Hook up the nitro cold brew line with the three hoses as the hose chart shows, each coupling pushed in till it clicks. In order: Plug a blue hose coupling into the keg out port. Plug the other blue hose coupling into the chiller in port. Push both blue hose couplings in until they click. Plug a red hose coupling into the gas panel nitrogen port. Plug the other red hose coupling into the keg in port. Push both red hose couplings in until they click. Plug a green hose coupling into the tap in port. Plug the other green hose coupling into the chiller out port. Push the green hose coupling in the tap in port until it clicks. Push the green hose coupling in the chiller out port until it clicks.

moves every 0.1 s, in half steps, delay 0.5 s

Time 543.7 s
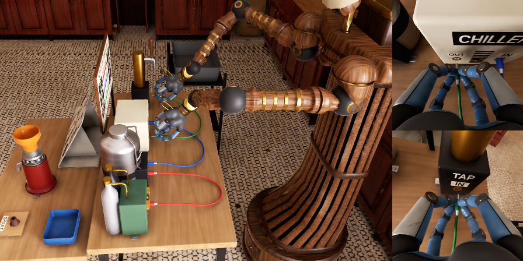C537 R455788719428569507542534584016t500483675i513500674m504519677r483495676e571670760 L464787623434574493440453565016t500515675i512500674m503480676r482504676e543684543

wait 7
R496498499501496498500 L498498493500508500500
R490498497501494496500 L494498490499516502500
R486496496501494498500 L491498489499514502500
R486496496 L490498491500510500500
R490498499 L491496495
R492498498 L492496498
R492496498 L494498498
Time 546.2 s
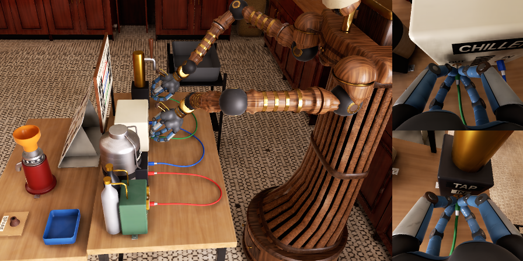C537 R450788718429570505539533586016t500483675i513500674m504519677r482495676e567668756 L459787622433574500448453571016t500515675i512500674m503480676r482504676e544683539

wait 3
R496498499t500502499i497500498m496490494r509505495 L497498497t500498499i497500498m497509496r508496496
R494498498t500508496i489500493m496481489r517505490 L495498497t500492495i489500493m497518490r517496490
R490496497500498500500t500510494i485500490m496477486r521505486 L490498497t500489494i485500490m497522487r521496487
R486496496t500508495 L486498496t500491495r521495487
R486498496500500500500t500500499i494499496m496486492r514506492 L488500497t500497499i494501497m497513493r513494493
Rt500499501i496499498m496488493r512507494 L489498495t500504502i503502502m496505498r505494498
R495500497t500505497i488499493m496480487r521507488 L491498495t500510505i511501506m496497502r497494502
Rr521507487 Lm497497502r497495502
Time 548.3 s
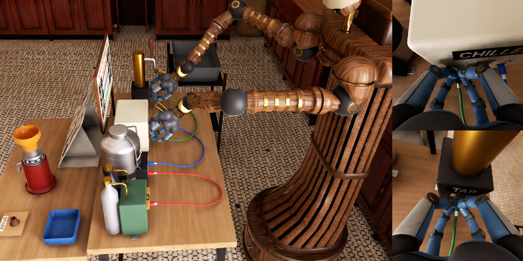C537 R448787718429571505539533586007t500489672i509502671m504516675r484493675e565668755 L457787622433574500448453571008t500510673i506498670m503483676r485506675e544684540

Lt500504502i505502503m497505497r504494497
R496500499t500501499i498500499m496492496r507505496 Lt500510505i513502507m497497501r496494502
Rt500505497i492499495m496486493r513505493 Lt500506503i509502505m497501499r501494500
Rt500507497i490499494m496484492r515505492 Lt500498499i499502499m498513493r512495494
Rt500506497m496485492r515505492 Lt500491495i489503492m498523486r522496486
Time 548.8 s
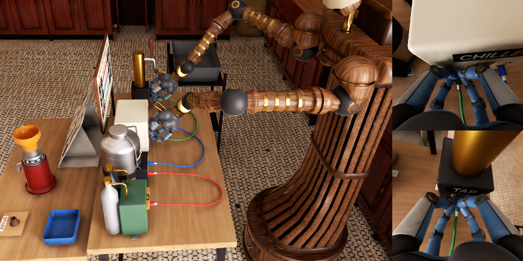C537 R448787718429571504539533586015t500483675i513500673m504518676r483495676e565668754 L456787622433574500448453571008t500511673i506497670m502483676r485506675e544684540

Ri492500496m496485492r516506492 Lt500491495m498523486
Rt500504497i491500495m496484491r517506491
Rt500505497m496483490r518506490
Ri490500493m496482489r519506489 L493498496
Rt500506496i489500492m496481488r520506488
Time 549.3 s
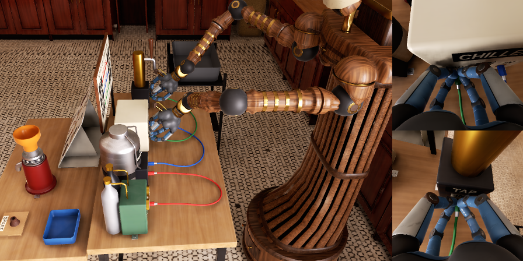C537 R448788718429571504539533586009t500487673i510500672m504516675r483494675e565668754 L456787622433574499448453571010t500511673i506497670m502482676r484505676e544684540

Rt500501500i496500498m496489494r511506494
Rt500494503i505500503m496498499r503506499
Rt500491505i510499506m496503502r497506502
hold
Rt500502499i497500498m495491496r509505496
Rt500509495i486499491m496481489r519505489
Rt500512493i483499488m496478486r522505486
R499500498t500509494i487500491m495479487 L497498495
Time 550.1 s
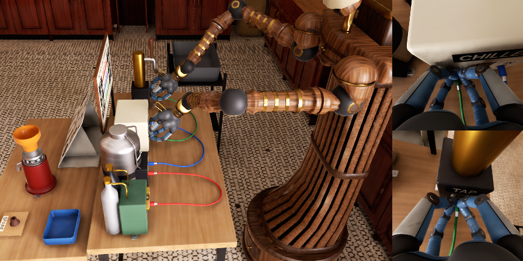C537 R448787718429571504539533586012t500485675i512500673m505517675r483494675e565668754 L456787622433574500448453571008t500510673i505497669m502482676r485506675e544684540

R505500497t500508495i486500492m496479487r522504487 L503498497r520496487
Rt500505497i489500494m496482490r518504490 L505498497t500495497i495503497m498518489r517496489
R505500497t500498502i500500501m496494497r506504497 L505498497t500503501i505503503m498507496r506496496
Rt500490505i512500506m496506503r494504503 Lt500511505i516502508m497496502r494496502
Rt500488505i515500507m496510504r490504504 Lt500513506i519502510m497492504r490496504
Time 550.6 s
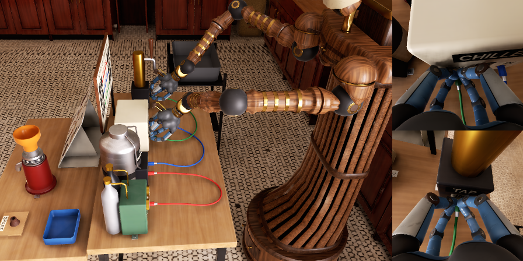C537 R448787718429571504539533586007t500488673i509500671m505515675r485494675e565668754 L456787622433574500448453571008t500510673i505497669m502482676r485506675e544684540

R502500499m495511504r489505504 Lt500512505i521502509r490495504
Rt500494503m494508503r492506503 Lt500510504i519503508r493495503
Rt500490503i512500503m497507501r493505501 Lt500513504i523503507m500495500r494497501
Rt500490503i513499504m499503500r497502500 Lt500513504i524504507r497499500
Rt500489502i513499503m501501499r499500499 Lt500513504i525504507
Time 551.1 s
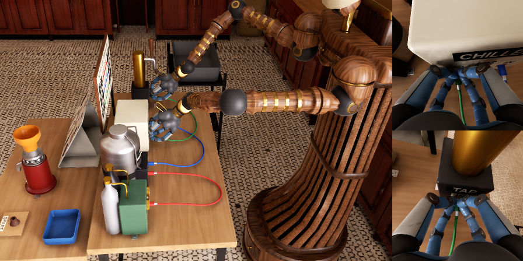C537 R448787718429570504539533586014t500483676i515500675m505517676r483494676e566668755 L456787622433574500448453571014t500515675i509498672m502481676r482505676e544684540

Rt500490503i512499504 Lt500512504i524505506m500499500
R507500498499504502500t500491503i512498504 L502502492501494504500t500511504i523506506
R523506500500510506500t500491503 L526512497501482511500i520506506r501500500
R525508500500508506500t500504501i497499501m500494500r506500500 L531514500499484510500t500495501i498502502m500506500r507500500
R515504500499504504500t500514499i486500499m500488500r511500500 L518508503498492506500t500484498i485499499m500511500r512500500
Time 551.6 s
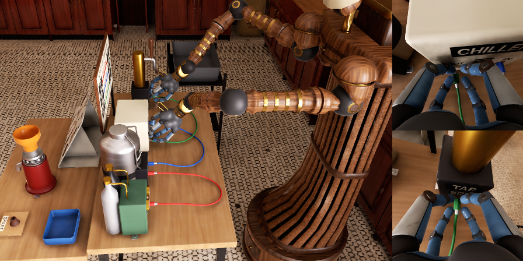C537 R449788718429571504539533586033t500475678i523501677m499529679r472501679e566668755 L458788623433574500448453571033t500525677i521498677m500473679r472500679e544684540

Rt500515499i484501498r511500500 Lt500483498i480498497m500511500r506500500
Rt500506497i491500496m500493497r507500497 Lt500492499i490499498m500506500r507500499
Rt500512493i481500490m500482490r518500490 Lt500499499i496499498m500502499r503500499
Rt500518489i475500484m500474484r525500484 Lt500492495i487500493m500512493r515500493
Rt500518490i474500484m499475484r525501484 Lt500498500i497500500m500501500r501500500
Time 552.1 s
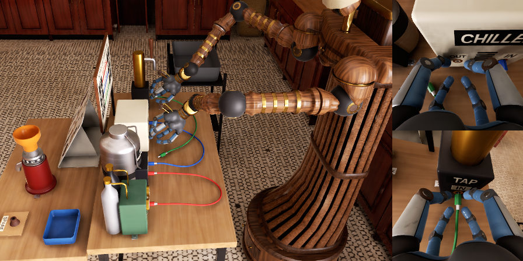C537 R452789719427568508542535584035t500471680i530499680m500525679r475500679e569673759 L462790622429570493444449566035t500529681i533502682m500475679r476500679e543687542

R502500499i473500483m499475484r525501484 Lt500496498i494500497m500506497r505500497
R501500498t500517490 L499498498t500498499i496500498m500505498r504500498
R497500497 L497496497t500502501i502500501m500498501r498500501
R490500497 L494494498t500501501i500500501m499500500r500500501
R484500498 L490494497r501500500
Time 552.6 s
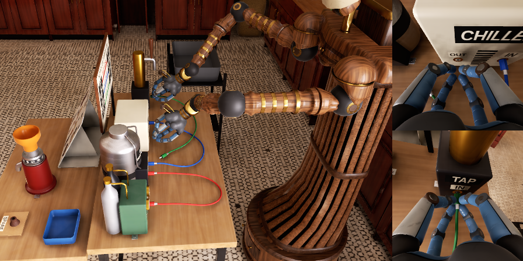C537 R452789719427568508542535584012t500483677i518500677m501514677r486499676e570673759 L462790622428569492444449566006t500514676i513500676m500488676r489500676e543687543

R480500499 L486496496t500494497i492500495m500508495r508500495e498498508
R474500497 L484498498t500501501i502500501m500497502r497500501
R471500499 L484498498
R473498499 L483500495
R480496499 L486498496
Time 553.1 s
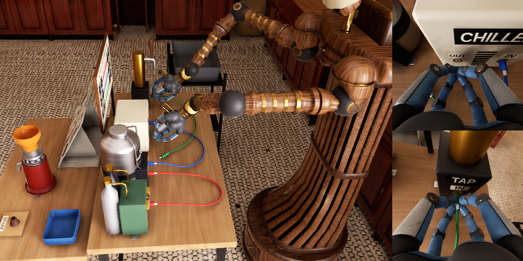C537 R452788719427568508542536583011t500484677i517501677m501515677r486500676e569673759 L461789623428569493444449566008t500515678i514500677m500487677r487500678e543687543

L492494498
R479496501 L493494496t500503501i501500501
L493496496t500504502i502501501
Li503501502
Lt500505503i504502502
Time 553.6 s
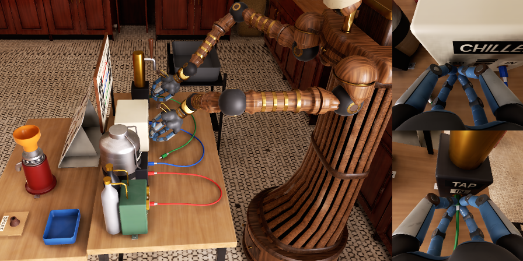C537 R450789718427568508542535583011t500486675i516504677m500517678r485501677e567672757 L457789622429570493444450566010t500514678i515500678m500485679r485500678e543687544

Lt500506504
Lt500507504i505502503
Rm501473482 Lt500508504i506503503m500499500r499500501
R485498500t500510494i480496487m501477485r521499487 L503496495t500516504i512503503m500494500r493500501
R494498500t500498499i495496495m501493494r505499495 L521494493499496502500t500524504i520503502m500488500r488500500
R500500500t500486503i511496501m500510500r489499501 L540492488499488504500t500528502i525502501m500485500r485500500
R504498499t500483503i515496502m500515501r484500502 L559492483501480504500t500522501i514500500
R509494498t500484504i517496504m500516503r482500504 L559490475499474504500t500505499i502499499
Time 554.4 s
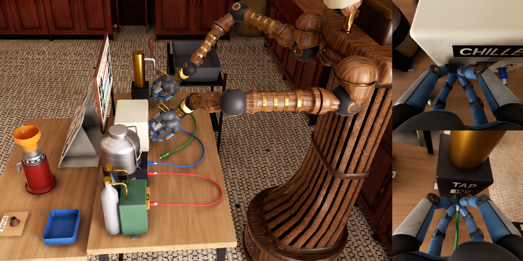C537 R450788718428569508542535583011t500486675i516504677m499517678r485501677e567672757 L457788622429570493444450566008t500512677i514499678m500484679r485500678e543687544

R511490499t500492502i509499502m500509502r491500502 L546490467498472506500t500492499i496498499e498504514
R516478500t500495502i503500501m500503501e509494506 L530494467499472504500t500489499e499508520
R527466501 L520498466497470503500
R545448502498500501500t500501500i499500500m500499500r501500500 L514500464497470503500
R561428504493500502500 L511502466498470501500i499500500
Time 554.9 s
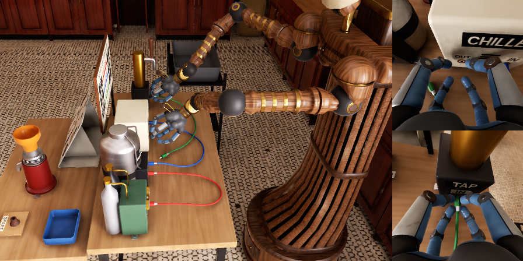C537 R450789718427568508542535584034t500473677i527500678m500527678r473500678e568672758 L466787619428568485438448559054t500543680i537502680m500470678r469500679e543686543

R575422506487498503500 L509504467498470501500
R583426506484498504500 L506506471499470502500
R581434507482498504500 L500508475499472502500
R573442505482500504500e589478539 L499510479498474501500
R559454504484500504500e575490531 L498510483498480499500
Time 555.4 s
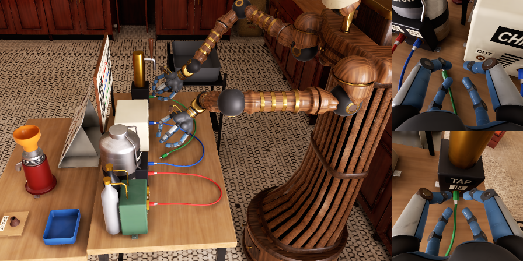C537 R458780719427568507542537583045t500467679i532500679m500532679r468500679e577663763 L472786609433566466427446542045t500532679i533500679m500468679r468500679e543689546

R545466504487500503500e556494521 L499506489500486500500
R529478502491498502500e534498511 L500502492500492500500
R515490500 L502502494
hold
hold
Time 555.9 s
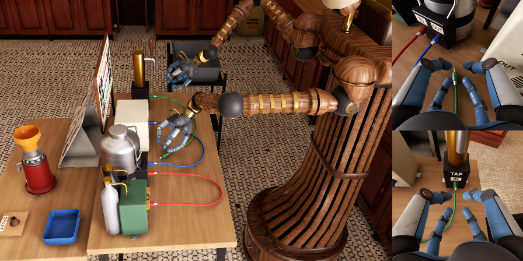C537 R479762721424565497540550577044t500468679i532500679m500532679r468500679e602653774 L473789602443564449419446522045t500532679i532500679m500468679r468500679e543695551

hold
R502496499
hold
L503506497
L503520495499502502500
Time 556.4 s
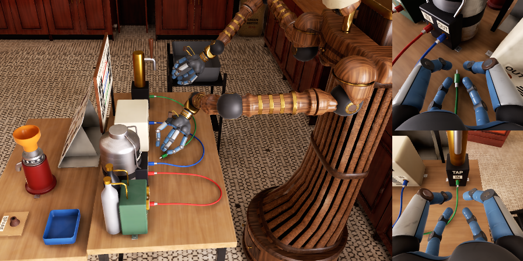C537 R483758722424564493539554575044t500468679i532500679m500532679r468500679e607652776 L473790601446565446417446518045t500532679i532500679m500468679r468500679e543696552

L503528495499504502500
R502498499 L502530499e502518509
L502528499e502516515
L502524499t500499500r501500500
L502514499t500493499i494500500m499505500r506499500
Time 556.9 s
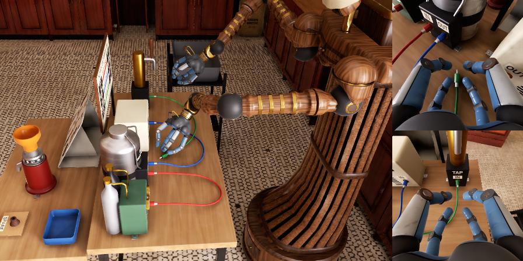C537 R483758722424564493539554575044t500468679i532500679m500532679r468500679e607652776 L473792600446564446418446519045t500532679i532500679m500468679r468500679e543697552

L503512497t500488500i489500500m498509501r510498501
L501510496t500488500i488500500m497509501r510497501
L499508496500500500500t500498500i498500499m497500500r500497500
Lt500499498i496500497m496502498r502497498
Lt500497496i493500495m496506496r506497495
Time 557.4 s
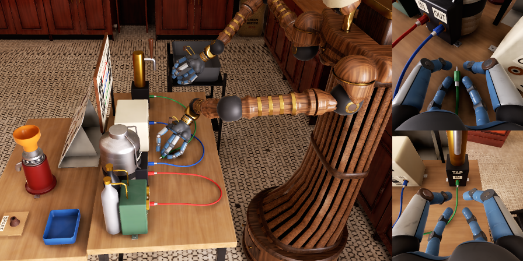C537 R484758722424564493539554575044t500468679i532500679m500532679r468500679e607652777 L473798601445564447418446519039t500530679i531500679m503472678r472503678e543700553

L502502499t500494496i491500495m496508496r508497495
L502498499t500496498r508497496
L504482501i497500499
L509460505
L514446510
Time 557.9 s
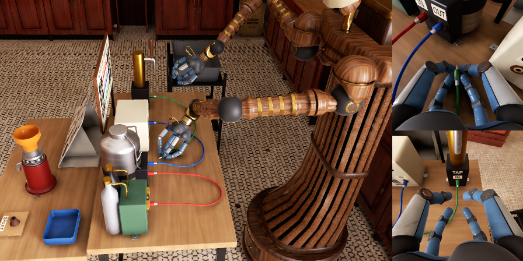C537 R483758722424564493539554575044t500468679i532500679m500532679r468500679e607652776 L473799600445565447418446519020t500520677i519500676m504480677r481503677e544701553

L516444511
L512456508
L505476503
L502492499
hold
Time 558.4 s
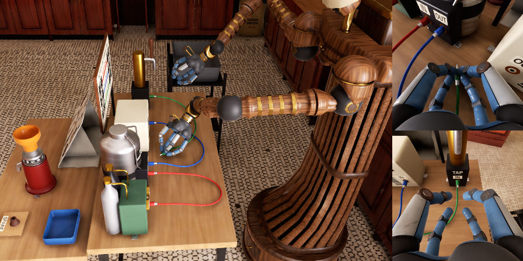C537 R483758722424564493539554575044t500468679i532500679m500532679r468500679e607652776 L474793602445564447418446519015t500516675i513500673m505481676r482504676e543697552

hold
hold
hold
hold
L499498504500506500500
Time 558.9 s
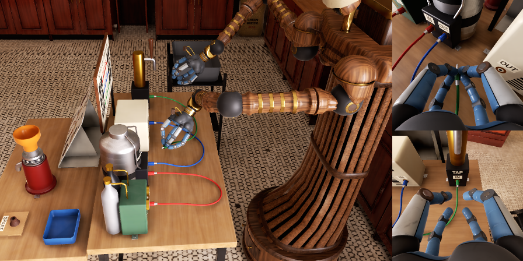C537 R483758722424564493539554575044t500468679i532500679m500532679r468500679e607652776 L476787603445564447418446519015t500516675i513500673m505481676r482504676e543694552

L497496512502514499500
L494496521502522499500e500486494
L495496528502528499500e499484498
L495496532502530499500
L495496532503532497500
L495496532503532497500
L495498532503530497500
L492500529503530497500
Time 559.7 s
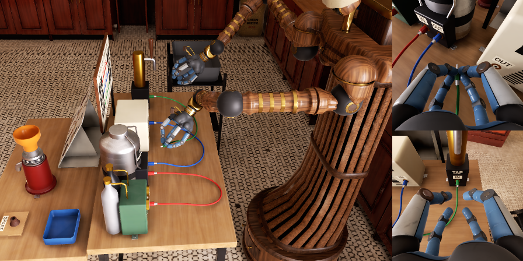C537 R483758722424564493539554575044t500468679i532500679m500532679r468500679e607652776 L474786607439565454421447529015t500516675i513500673m505481676r482504676e543691550

L488500528503530497500
L482498522501528496500
L477498517501526496500
L475500508503520497500
L479500501502514499500
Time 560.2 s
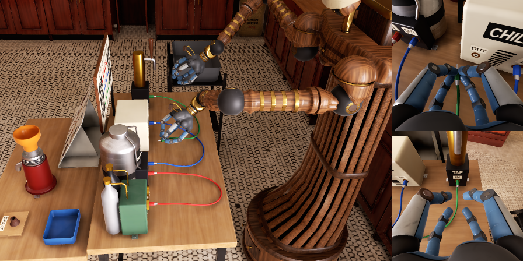C537 R483758722424564493539554575044t500468679i532500679m500532679r468500679e607652776 L472786617431568474431448550015t500516675i513500673m505481676r482504676e543687546

L488498499502508499500
L494498498
hold
hold
hold
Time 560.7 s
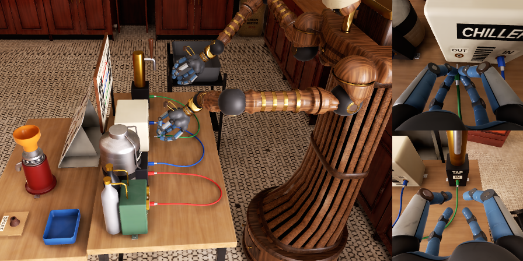C537 R483758722424564493539554575044t500468679i532500679m500532679r468500679e607652776 L465787623429570491442450564015t500516675i513500673m504481676r482505676e543686542

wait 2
L497498497500502500500
L490498497500504500500e499500504
L486498496500504500500e498500506
L488498497e500502506
L490500497
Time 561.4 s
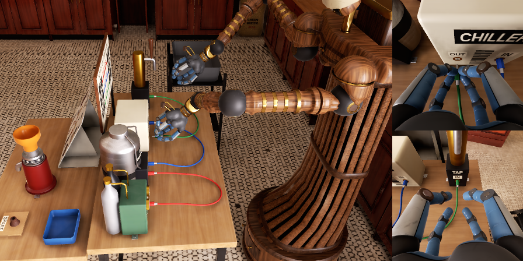C537 R483758722424564493539554575044t500468679i532500679m500532679r468500679e607652776 L464787623430571493443450565015t500516675i513500673m504481676r482505676e544686541

L490498497
L492496498
L496498499
L499498498
L499498498m496506497
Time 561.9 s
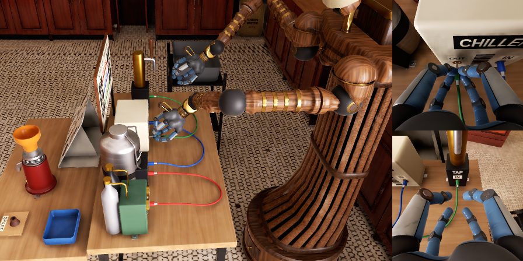C537 R483758722424564493539554574044t500468679i532500679m500532679r468500679e607652776 L460788622430571494445450567015t500516675i513500673m504481676r483505676e544686542

hold
hold
hold
hold
L497498497500500500500
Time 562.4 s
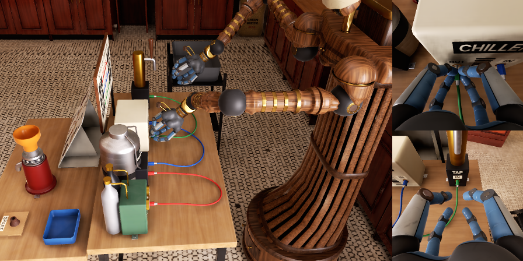C537 R483758722424564493539554575044t500468679i532500679m500532679r468500679e607652776 L459787622430571494445450567015t500516675i513500673m504481676r482505676e543686542

L493498496t500495498i493500496m496513493r513495493
L490498497t500490494i485500491m496522487r521495487
L486496496t500490494i486500491m496522487r522496486
L486498496t500496497i490501494m496517490r519495489
L490500497t500502501i499501499m496508496r510494495
Lt500497498i492502495m496515491r517494490
Lt500494496i488501492m496519488r521494487
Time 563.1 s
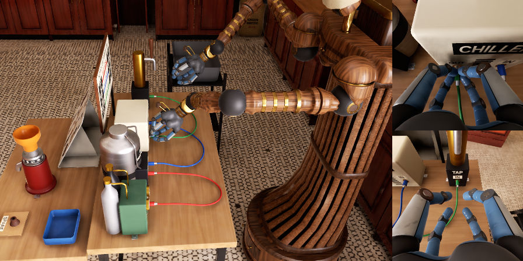C537 R483758722424564493539554575044t500468679i532500679m500532679r468500679e607652776 L458787622430571494444451567010t500512673i511499672m504482675r483505676e543686542

hold
Lt500493496i487501492m496520488r521494487
hold
hold
Lt500497498i492501495m496515491r516494491
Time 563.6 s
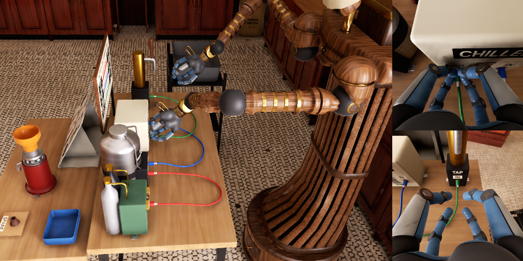C537 R483758722424564493539554575044t500468679i532500679m500532679r468500679e607652776 L456787622430571494444451567007t500510672i509499671m504484674r485506675e543686543

L501500498t500503502i500501501m495507497r508494497
L505500497t500506503i505501503m496502499r503496499
L505500497t500507503i507500503m496500500r500496500
L504500499t500509504i511500505m496496502r495496502
Lt500510504i511500505m496493503r492496503
Lt500511504i512501504m496491503r490496503
Lt500512504i513501504m495490503r489495503
Lt500512504i513502504r493496501
Lt500512504i512502504m499498500r498498500
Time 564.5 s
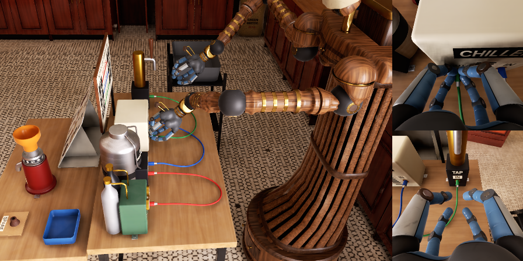C537 R483758722424564493539554575044t500468679i532500679m500532679r468500679e607652776 L457787622430571494445450567015t500516675i516499675m504482676r483506676e543686542

L497498497t500512504i512502504
L511502497499498502500t500512505i512502505m501501500
L524506496501496504500t500505504i505502503m501503500r503500500
L519506497501496504500t500492501i492500500m501508500r508500500
L511502499t500484498i484499498m500512500r512500500
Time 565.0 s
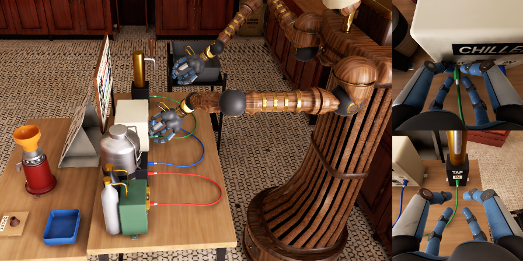C537 R483758722424564493539554575044t500468679i532500679m500532679r468500679e607652776 L458788622430571494444450567034t500524677i524499677m499471679r471500679e543686542

Lt500492496i490499496m500507497r507500497
Lt500487493i480500490m500519490r518500490
Lt500488493i483500490m500517490r517500490
L502498499t500489495i485500492
Lt500489495i484500491m499515492r516499492
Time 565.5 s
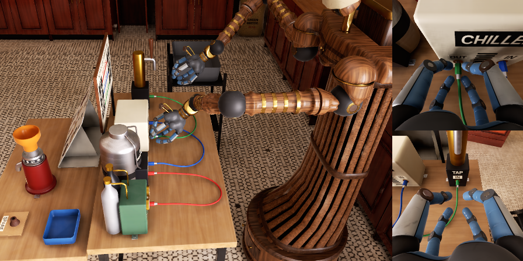C537 R483758722424564493539554575044t500468679i532500679m500532679r468500679e607652776 L461789622428569493444449565025t500522680i524500680m500478680r478500680e543687542

L501500498t500488494i483500490m499516491r517499491
L496500499t500488493i482501489m499518489r518499489
L492500498t500487492i480501488r519500488
L486500496i479501488m499520488r520500488
L480500497t500486492i479501487m499521487r521500487
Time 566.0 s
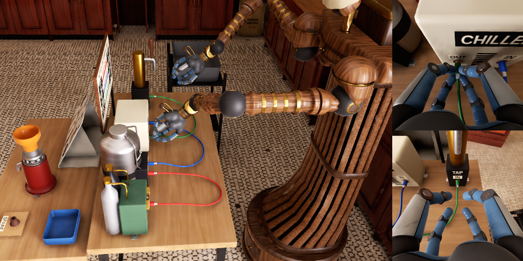C537 R483758722424564493539554575044t500468679i532500679m500532679r468500679e607652776 L461789622428569493444449565013t500517677i517499677m501485676r484501677e543687542

L476500496i478502486m499522486r522500486
L475500493t500486492i477503486m500523485r523499485
L473498493i477504485m501525484r524500484
L477498494
hold
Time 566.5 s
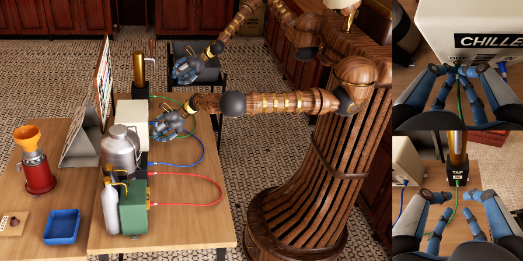C537 R484758722424564493539554575044t500468679i532500679m500532679r468500679e607652776 L460788622428569493444449565011t500515676i516497676m500484677r484501677e543688543

hold
hold
L489498495t500490494i480504488m501523486r521501487
L497500495t500501498i494504495m501509493r507501494e498496508
L503500495t500514502i510504501m501492500r490500501e498496506
L505500497t500517504i516504503m500485502r484500503e499502502
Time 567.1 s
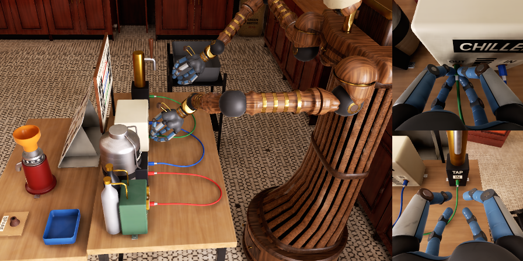C537 R484758722424564493539554575044t500468679i532500679m500532679r468500679e607652776 L459788622429570493444450566011t500513675i515495676m499483677r484499676e543688543

L507494498t500517504i518504504m500484503r483499504e500502500
L513488499t500507502i510502502m500491502r491500502
L521472499t500504501i503501501
L533458501t500501500
L551440501499500502500t500499500r501500500
L567428504
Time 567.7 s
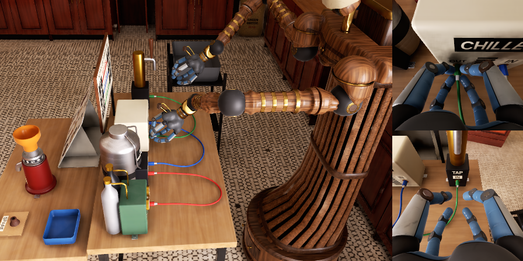C537 R483758722424565493539554575044t500468679i532500679m500532679r468500679e607652776 L459789622428570493444449565035t500528678i526499678m500473678r473500678e543687543

L578424504499500504500t500499500
L581428505498498506500
L578436504498498506500e506456502
L571446507e506458510
L555460504499498504500
